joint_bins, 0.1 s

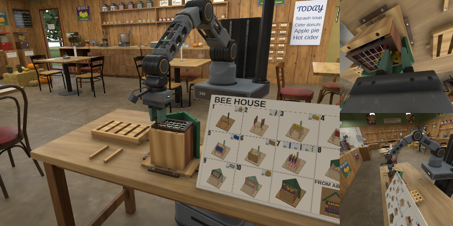R joints -2 50 77 0 52 1, 612 23 171, 0 0 -100, 3 -100 0, 23. Torso joints 578. Base. Camera 1210 562 468, -74 -59 -33, -62 78 -3

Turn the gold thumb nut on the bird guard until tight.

128 128 128 128 128 133 42 128 128 128 128
